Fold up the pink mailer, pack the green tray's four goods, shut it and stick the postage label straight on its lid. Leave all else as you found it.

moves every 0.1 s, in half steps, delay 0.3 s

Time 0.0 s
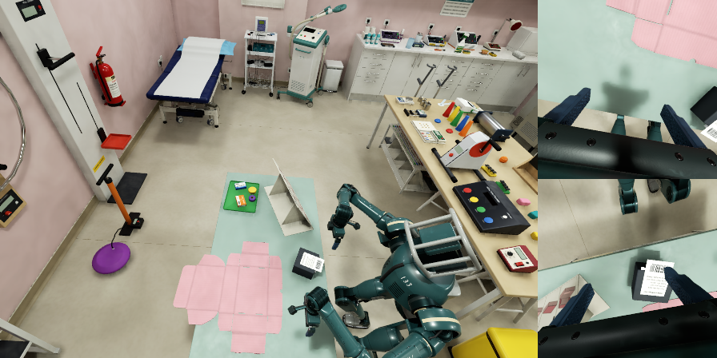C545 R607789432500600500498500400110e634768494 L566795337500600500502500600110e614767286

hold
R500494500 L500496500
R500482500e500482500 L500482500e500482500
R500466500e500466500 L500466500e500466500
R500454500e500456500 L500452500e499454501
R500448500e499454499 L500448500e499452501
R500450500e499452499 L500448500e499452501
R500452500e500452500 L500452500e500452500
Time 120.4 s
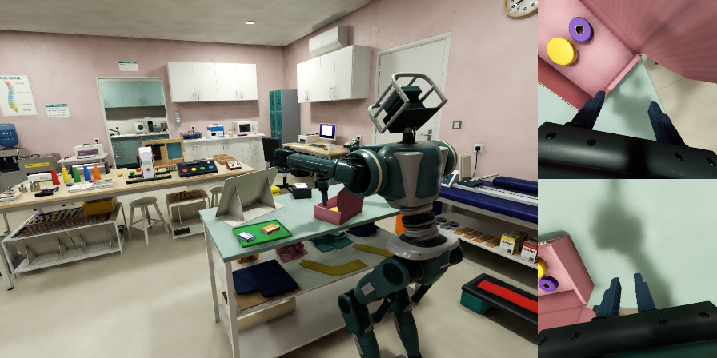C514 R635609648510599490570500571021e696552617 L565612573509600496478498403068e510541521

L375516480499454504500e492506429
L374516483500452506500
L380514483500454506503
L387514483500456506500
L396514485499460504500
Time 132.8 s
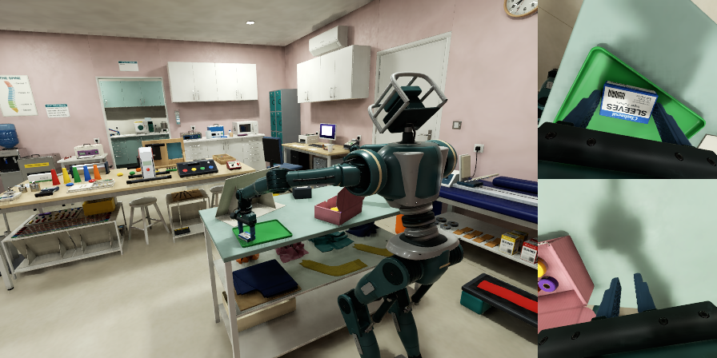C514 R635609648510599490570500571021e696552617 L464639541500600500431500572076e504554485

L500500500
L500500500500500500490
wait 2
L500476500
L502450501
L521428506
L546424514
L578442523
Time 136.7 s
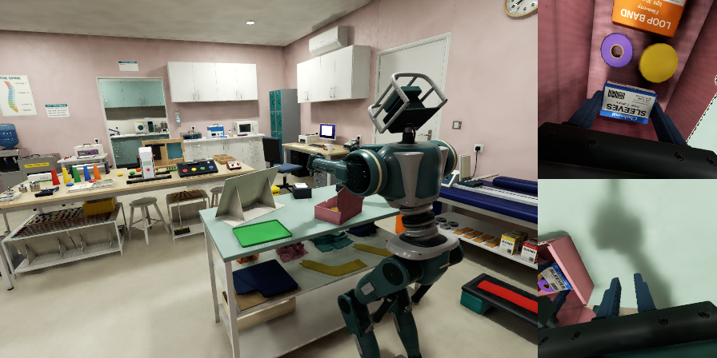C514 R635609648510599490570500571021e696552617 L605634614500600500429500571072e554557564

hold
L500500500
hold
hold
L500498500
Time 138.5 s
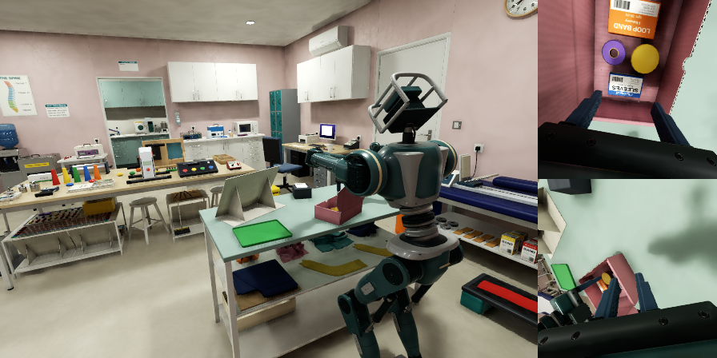C514 R633599648443581487576558530025e723559608 L604616614499600501439499579076e551547563

R502470506479534535500 L455464474499544504500
R501468504477538536500 L450470471499544504496
R502456501467550545500 L442474467502544506500
R506442498456562555500 L441476463502544506495
R510438499448566557505 L441478463499544504500
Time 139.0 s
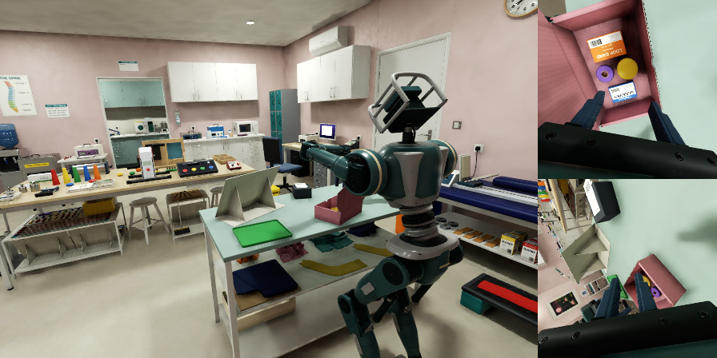C514 R633591649417555498555583495023e735561599 L595603610495600503476496597068e543539558

R513444500448562551500 L446480466499540504496
R509462502461544536500 L460486476499530504500
R504478499479522521497 L477492486501516502500
R501490498486514510500 L488496493501510502500
R499490496488512508500 L490496493499508502500
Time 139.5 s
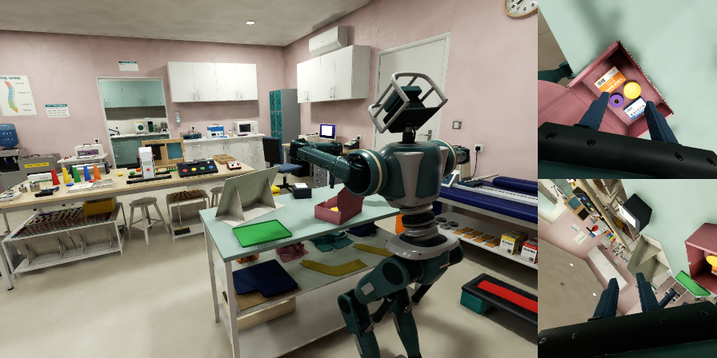C514 R635577649408520533498583444028e746558587 L579597600492600506516495599055e529535546

R499486496488510508500 L487494491498508501500
R501490498488512508500 L487496491500508500500
R503490495488512508500 L488496493501510502500
R503490495488512508500 L488496493501510502500
R503492495488512508504 L487494491500510500496
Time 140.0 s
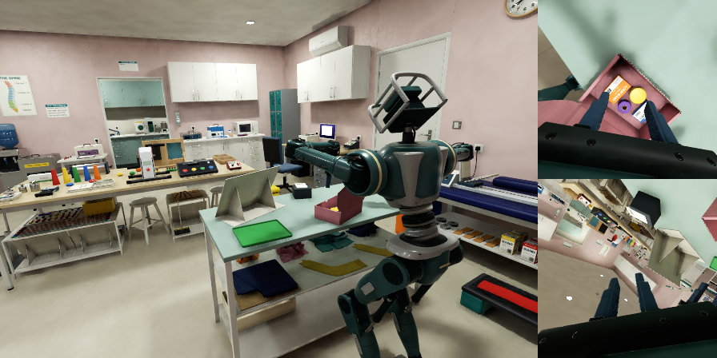C514 R635573648412514544478571433025e748554585 L575595597492599507528496596055e525535542

R502486493479518512500 L478490488501516502500
R505476490468528518500 L465486481501524504500
R506472486461534518500 L455482476501532504496
R505476480457536517500 L447480474499538504500
R503480474454534515500 L441478476499542504495
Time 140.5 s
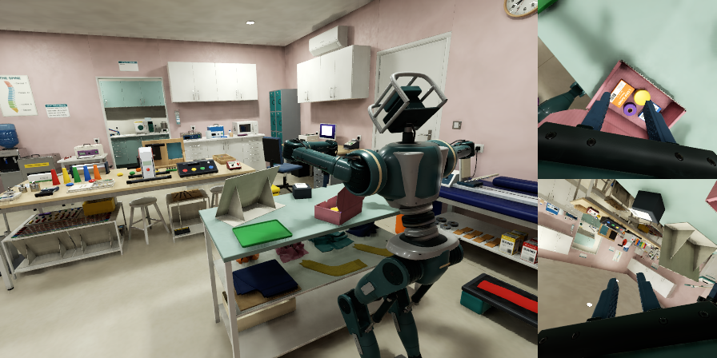C514 R636570647417513554463559428029e749551584 L571593595491599508538496592051e522534538

R502482472455532511500 L438476479499542504500
R502482472458532506503 L436474479500544506496e472496441
R500486473461530501500e472452527 L437474483502544506500e477496444
R501490475463526496496 L440474486501542504500
R503492476465524494500 L444478487499536504500
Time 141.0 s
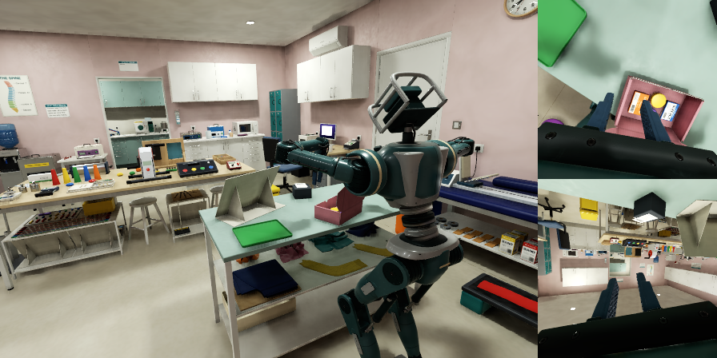C514 R637563641434527570434523429029e747547586 L557588589491599512568497574042e513535525

R503494476464524492500 L455482488499530504500
R504496478465522487500 L476490495
R503498480466520485500 L491496498501506502503
R503500482466520483500
R503500482466520483504e458448512 L500500500500500500496
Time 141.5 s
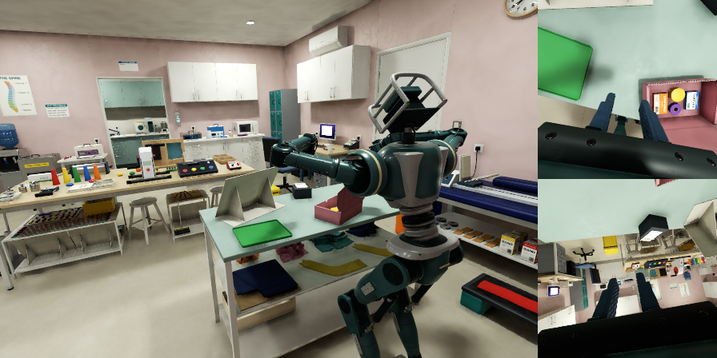C514 R638560634453553570418503443028e739534593 L542581585493599515589500545038e508535512

R502500487478512488500
R501500496493504496500
hold
hold
hold
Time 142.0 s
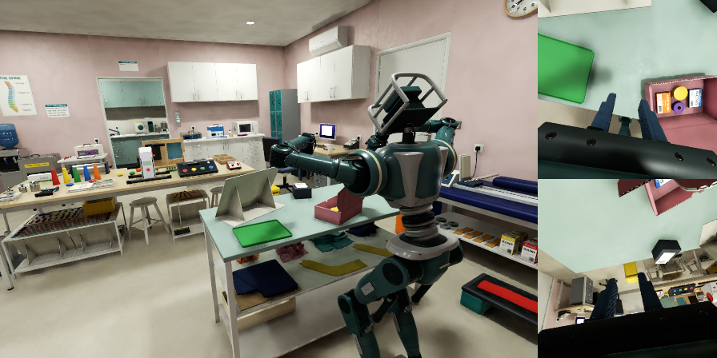C514 R638560629472576558410500457032e729522596 L540581584493598516590500543036e508535511

hold
R500500500500500500503
hold
R500500500500500500495
hold
B499501505
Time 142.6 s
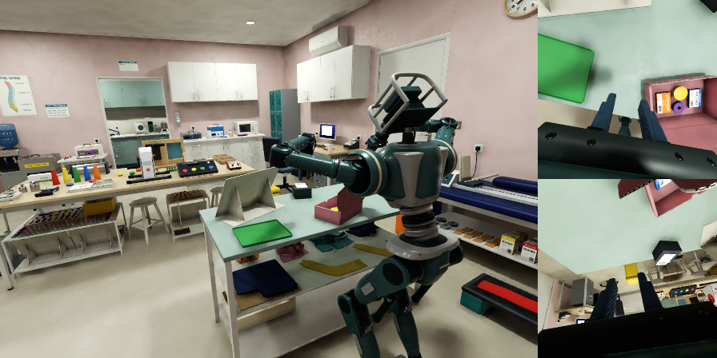C514 R638560629472576558410500457035e729522596 L541581584493598516590500543036e508535511

B496503515
B493505527
L499500498 B491507538
B489509547
B487511556
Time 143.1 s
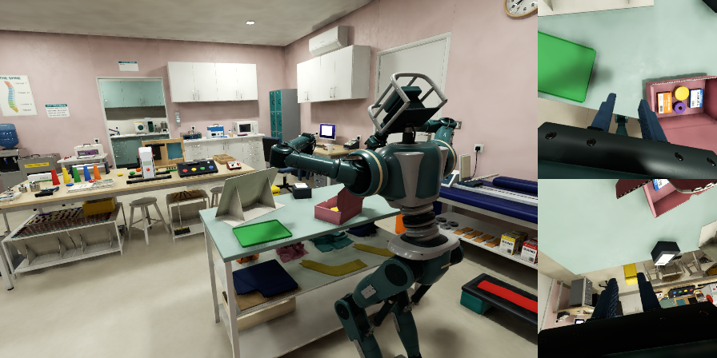C514 R636560629471577558410500455030e727522597 L539581582492598516590500544036e508535508

B485512563
B483513569
B482514574
B481515579
B481515581
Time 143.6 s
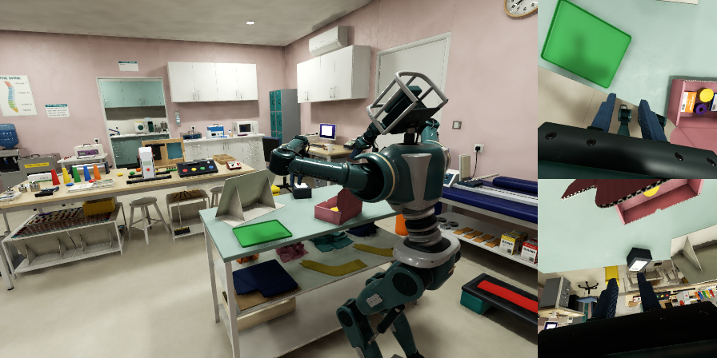C514 R612560618461577551420500440030e707522604 L525581555490598514580500560036e508535476

B480515581
B481514578
B482514575
B483513572
B484512566
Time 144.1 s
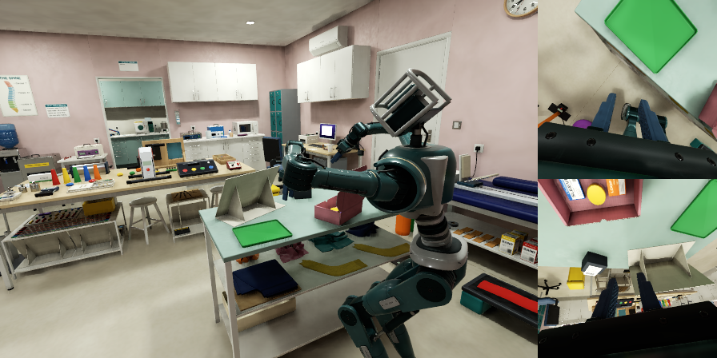C514 R578560593448577538441500419030e674522607 L514581507486598511559500581036e520535427

B486511559
B488509549
B491508541
B493506531
R500500500 B496504519
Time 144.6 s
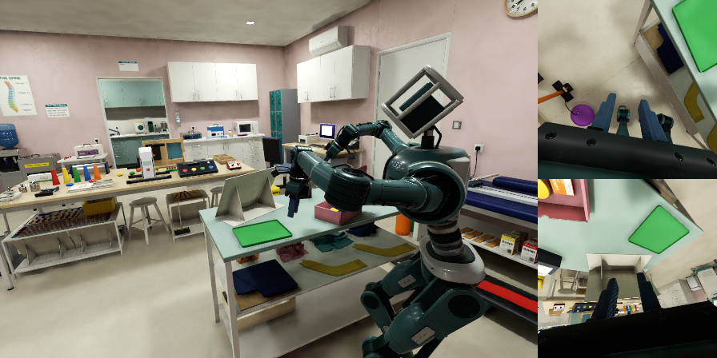C514 R557560564440577524463500407030e645522602 L516581465484598507537500593036e542535389

B498502509
B503500507
B510501515
B517502529
B525503541
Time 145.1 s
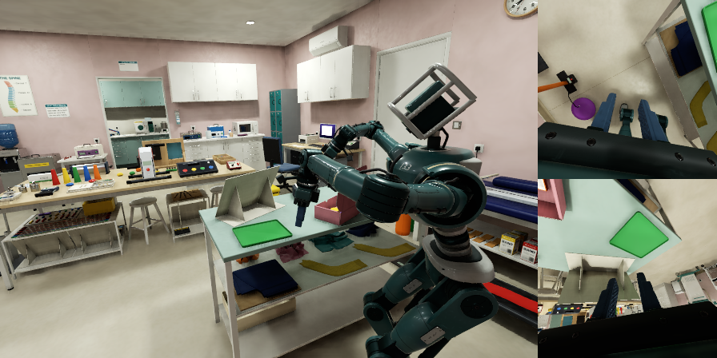C514 R550560551438576518473500404030e634522598 L519581448483598505527500596036e553535375

B531504551
B536505561
B540506569
B544507574
B545508576
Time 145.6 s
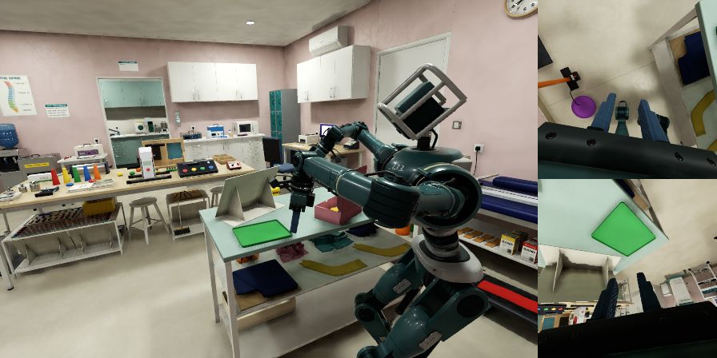C514 R531560542436576510484500401030e610522597 L512581436483598503516500599036e554535367

B546508578
B546507578
B545507575
B541506569
B537506563
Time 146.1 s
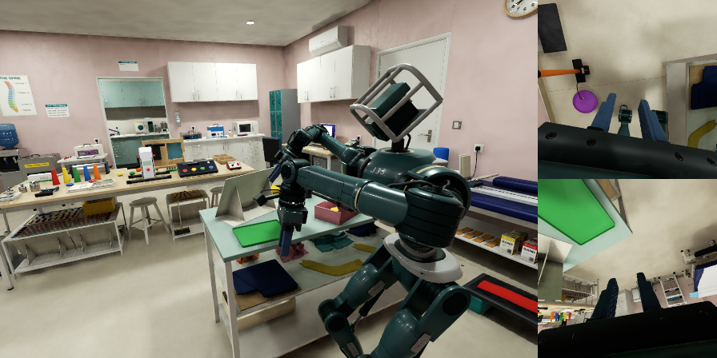C514 R492560510436577493511500401030e553522584 L503581403483598498489500599036e562535348

B531504554
B526503544
B519502532
B511502519
B505501508
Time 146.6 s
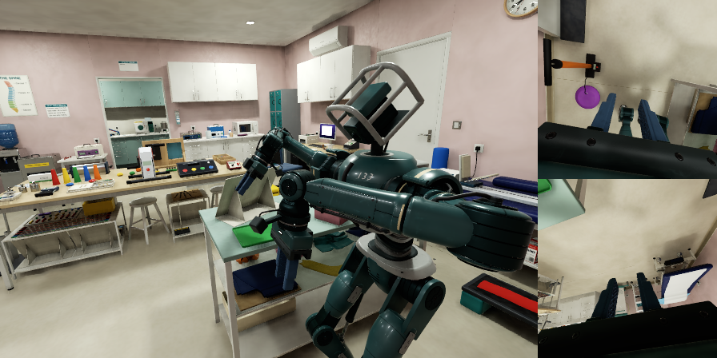C514 R465560472440577477535500406030e506522560 L502581371484598494465500594036e573535333

B506500501
B513499499
B524499500
B534500500
B542500500
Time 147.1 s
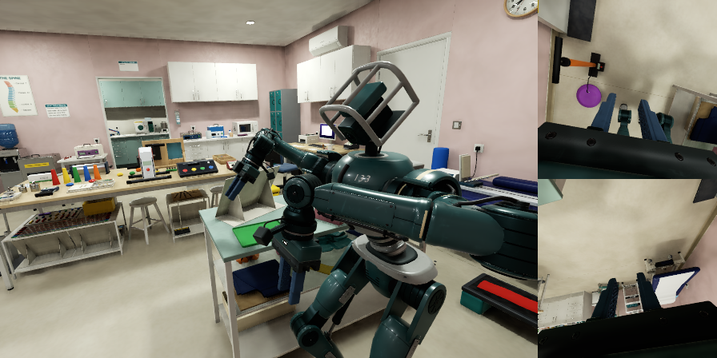C514 R460560461441576473542500409030e494522551 L503581363484598493459500591036e576535329

B549500500
B556500500
B561500500
B565499500
B568499500
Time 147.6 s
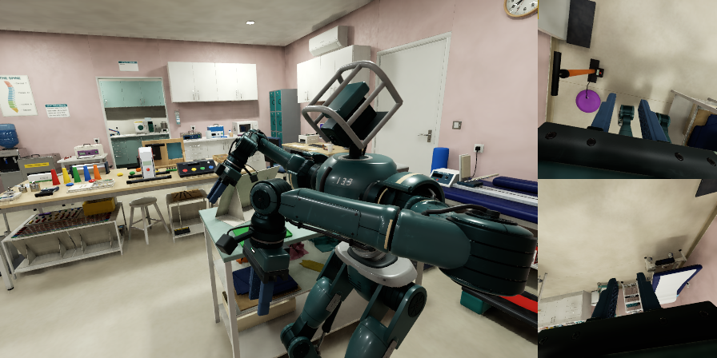C514 R443560454441576473542500409030e477522544 L486581355484598493459500591036e559535321

B570499500
B571500500
B569500500
B567500500
B563499500
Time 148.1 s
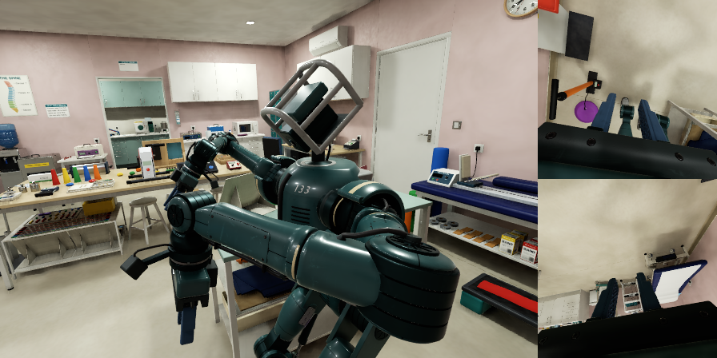C514 R410560440441576473542500409030e445522530 L454581341484598493459500591036e527535307

B558499500
B552500500
B545500500
B537500500
B529500500
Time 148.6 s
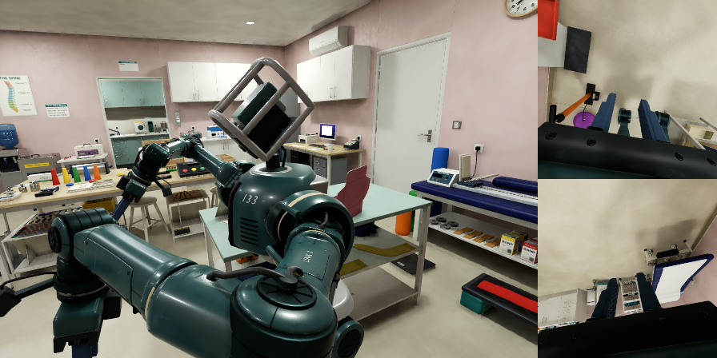C514 R378560425442577473542500409030e413522515 L422581327484598493459500591036e495535293

B520500500
B510500500
B504500498
B504500493
B509501487
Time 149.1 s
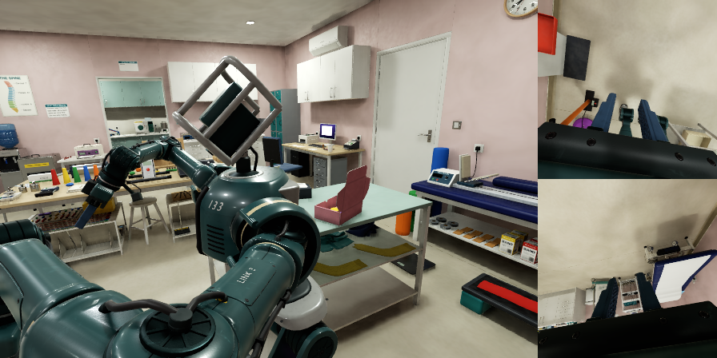C514 R361560417442577473542500409030e396522507 L405581319484599493459500591036e478535285

B516501479
B521501472
B526501465
B530502460
B534502454
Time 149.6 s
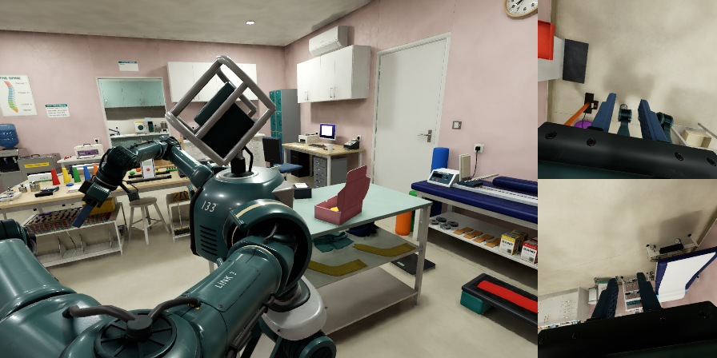C514 R358560420440576475538500408030e396522509 L398581320484598493462500592036e469535284

B538502448
B543502441
B546501437
B550501432
B552501428
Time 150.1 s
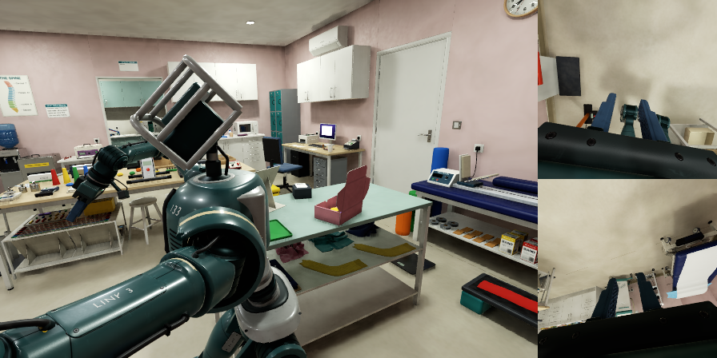C514 R346560433437576485523500403030e397522515 L369581328483598496477500597036e434535281

B555501425
B557501422
B559501419
B561501416
B562501415
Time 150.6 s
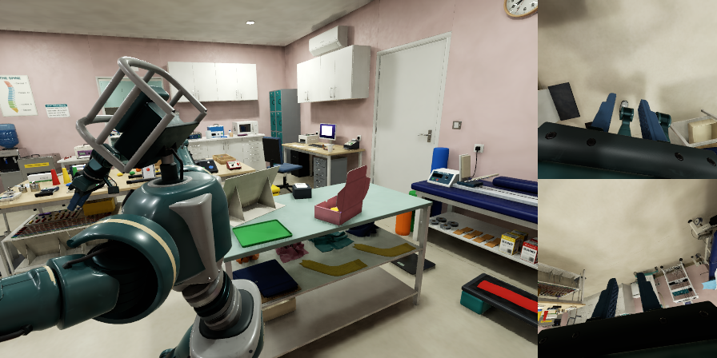C514 R330560458436576501498500400030e400522524 L326581350483598501502500600036e377535288

B562501415
B563501414
B563501414
B561501415
B560500416
